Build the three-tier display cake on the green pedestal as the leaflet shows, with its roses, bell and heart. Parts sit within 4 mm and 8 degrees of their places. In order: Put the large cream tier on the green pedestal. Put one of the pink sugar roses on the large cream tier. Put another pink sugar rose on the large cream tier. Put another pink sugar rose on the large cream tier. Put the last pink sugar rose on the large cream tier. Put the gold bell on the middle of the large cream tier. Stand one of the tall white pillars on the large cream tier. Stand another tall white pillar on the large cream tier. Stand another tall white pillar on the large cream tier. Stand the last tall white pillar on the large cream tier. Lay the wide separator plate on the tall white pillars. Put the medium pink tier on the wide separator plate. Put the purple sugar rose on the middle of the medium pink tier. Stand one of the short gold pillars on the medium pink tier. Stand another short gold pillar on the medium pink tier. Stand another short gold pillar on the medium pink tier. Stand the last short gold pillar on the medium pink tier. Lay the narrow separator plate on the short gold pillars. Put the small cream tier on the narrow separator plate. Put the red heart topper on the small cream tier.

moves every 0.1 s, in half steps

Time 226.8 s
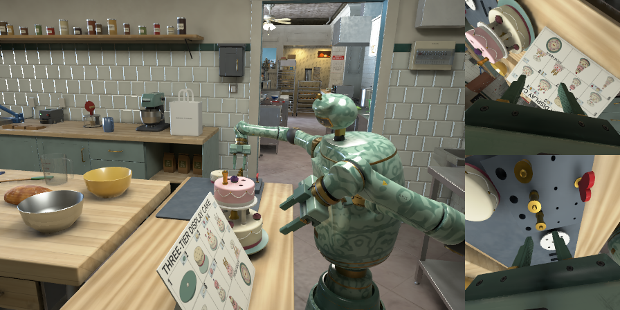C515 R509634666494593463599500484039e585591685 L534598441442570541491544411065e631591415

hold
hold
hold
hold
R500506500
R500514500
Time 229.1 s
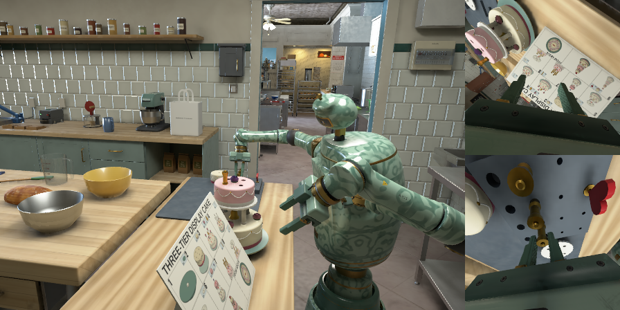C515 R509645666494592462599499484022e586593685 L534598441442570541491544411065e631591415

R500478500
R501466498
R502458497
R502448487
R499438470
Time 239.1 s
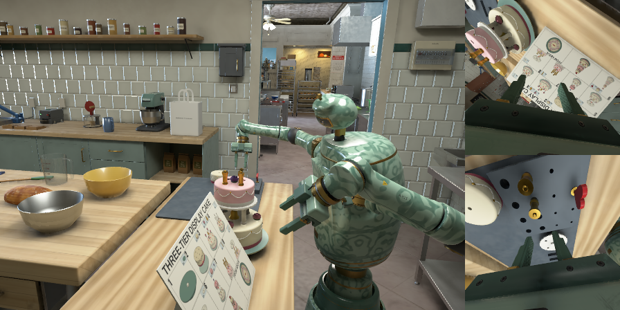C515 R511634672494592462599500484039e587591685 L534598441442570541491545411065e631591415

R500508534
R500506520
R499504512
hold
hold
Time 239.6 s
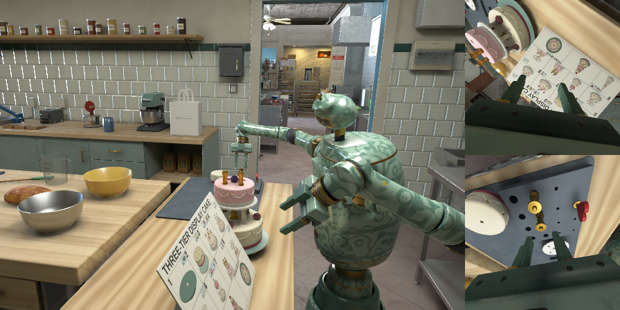C515 R511635677494592462599500484039e586592685 L534598441442570541491544411065e631591415

R500498500
hold
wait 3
R500514500
R502530501498500499500
R502534501e502498501
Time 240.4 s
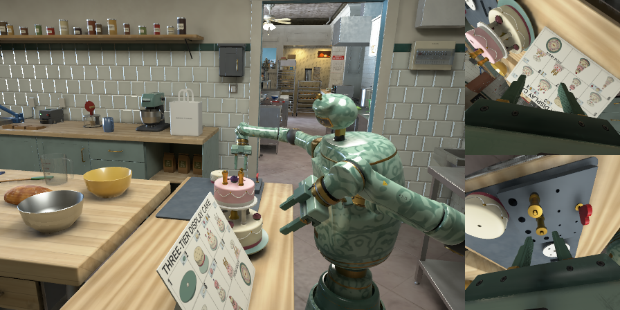C515 R511640678495592462599499484039e586592685 L534598441442570541491544411065e631591415

R500530500
R500522500
R502518501
R502512501
R502508501
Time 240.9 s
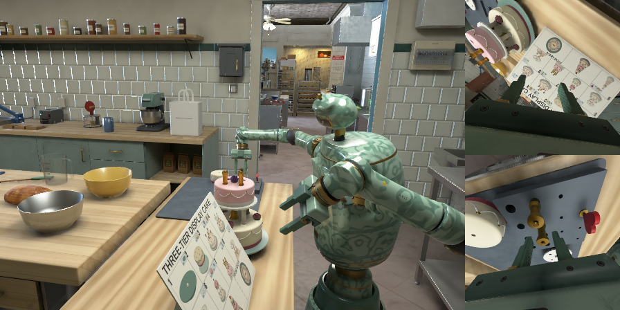C515 R511645678495592462599499484039e586592685 L534598441442570541491544411065e631591415

hold
hold
R500498500500502500461
hold
hold
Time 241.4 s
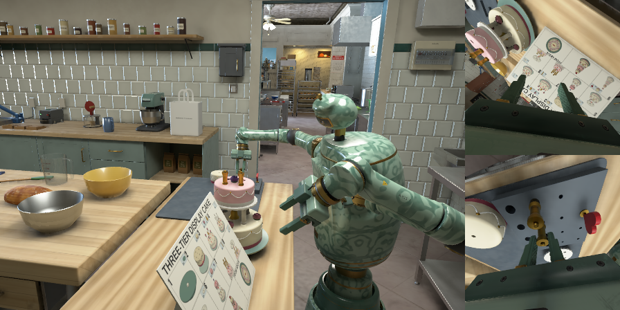C515 R511645678494592462599499483022e586592685 L534598441442570541491544411065e631591415

hold
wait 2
R501490498
R501478498
R500466500
R501460496
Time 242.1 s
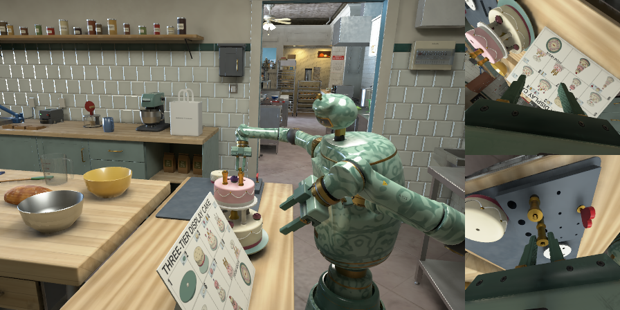C515 R511640678494592462599500483022e586592685 L534598441442570541491544411065e631591415

R498462472
R496466443
R494466419
R491462405
R492460401
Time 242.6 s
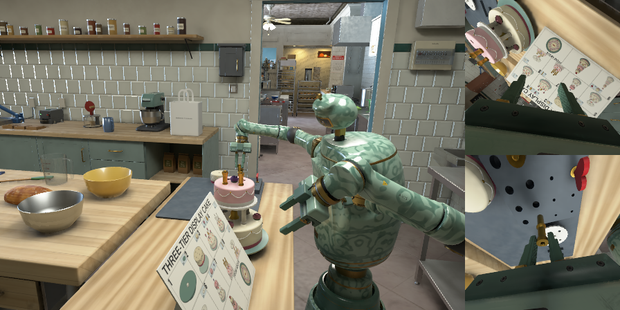C515 R509630659494592462599500483022e586590685 L534598441442570541491544411065e631591415

R490458400
R490458400
R492458398
R492460401e457480484
R491458403e457474481
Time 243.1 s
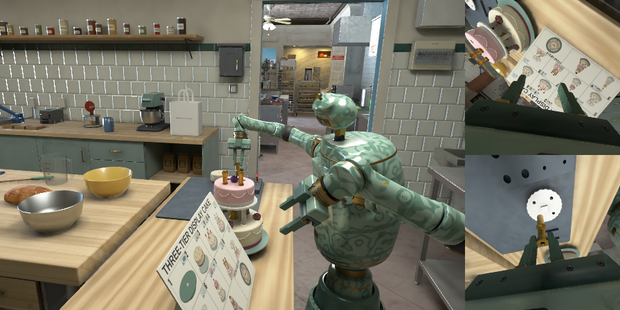C515 R507619632494592462599500483022e576587682 L534598441442570541491544411065e631591415

R492458401
R492460401
R492458401
R492458401
R492458401
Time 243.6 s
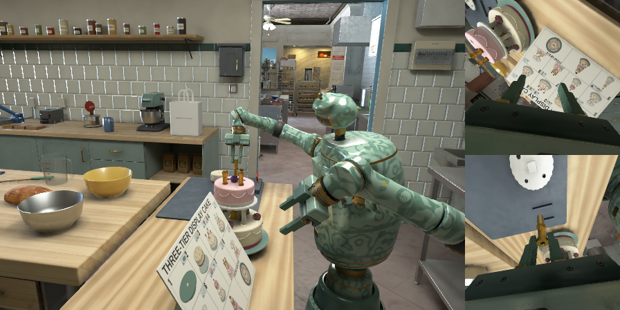C515 R504608605494593463599500483022e562580673 L534598441442570541491544411065e631591415

R492458401
R490458400
R491458403
R491458403e456456434
R491458403
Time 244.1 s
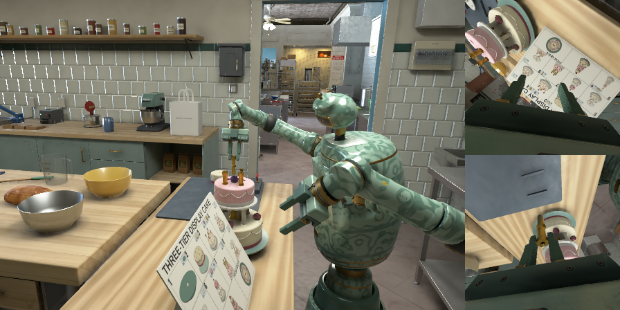C515 R502597577494593463599500483022e547570657 L534598441442570541491544411065e631591415

R491458403
R492458401
R492458401
R491458403
R491458403
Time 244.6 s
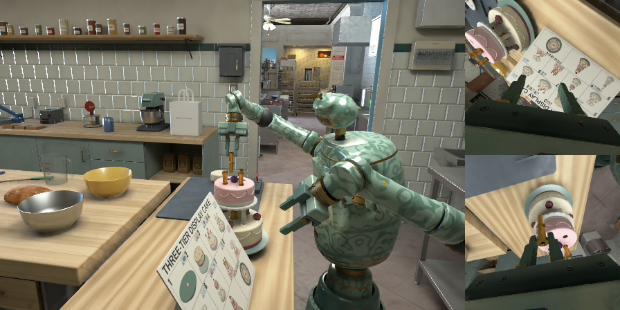C515 R500586550494593463599499483022e537559634 L534598441442570541491544411065e631591415

R491458403
R491466413
R493478427
R494492447
R495504469
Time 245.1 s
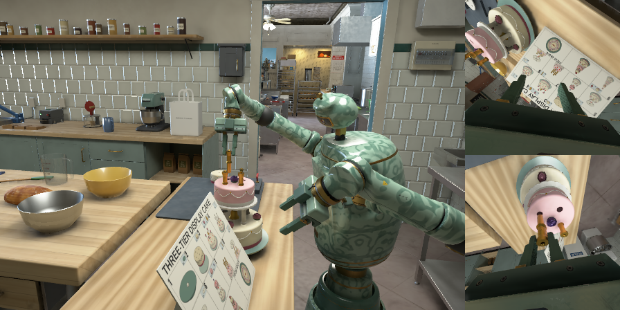C515 R498580530494593463599500483022e535554612 L534598441442570541491544411065e631591415

R498510486
R500510497
hold
hold
R500500500
hold
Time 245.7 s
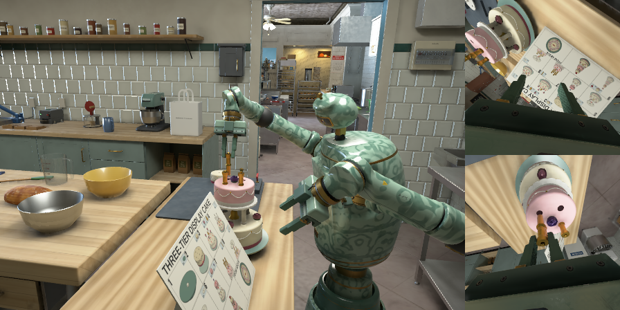C515 R498582529493592462599500483022e534555611 L534598441442570541491545411065e631591415

hold
R502498501
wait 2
R502504501502500501500
R502508501
R503510500
R503512500499500502500
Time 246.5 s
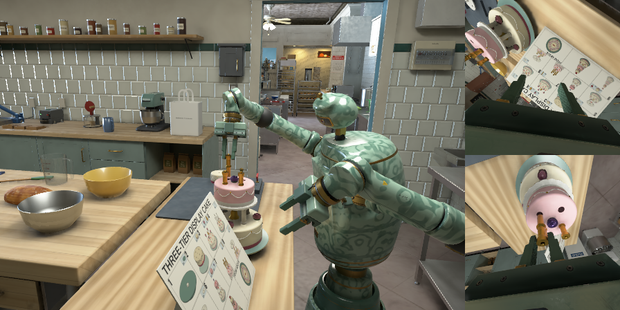C515 R498583529493593463599501483022e534556611 L534598441442570541491545411065e631591415

R502512501
R502512501
R500512500
R500510500
hold
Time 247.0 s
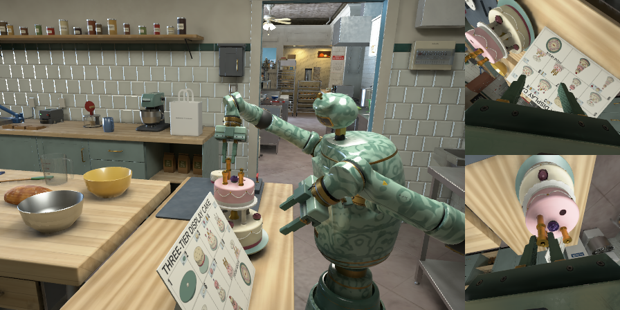C515 R498587529492592462599501483022e533558613 L534598441442570541491545411065e631591415

hold
hold
R502512501
R502524501
R499528502
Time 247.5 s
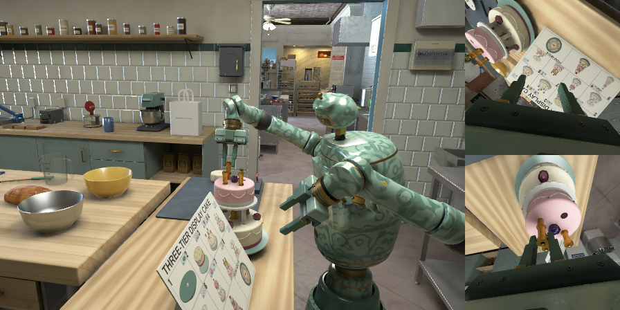C515 R498590529492592462599501483022e533559614 L534598441442570541491545411065e631591415

R502526501e498504506
R502520501e498504503
R502512501502500501514
hold
hold
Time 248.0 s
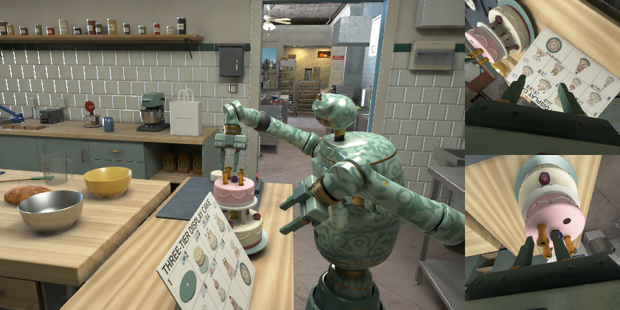C515 R498594529492593463599502483036e532561615 L534598441442570541491545411065e631592415

hold
hold
hold
R500492500
R502482501
R503472500
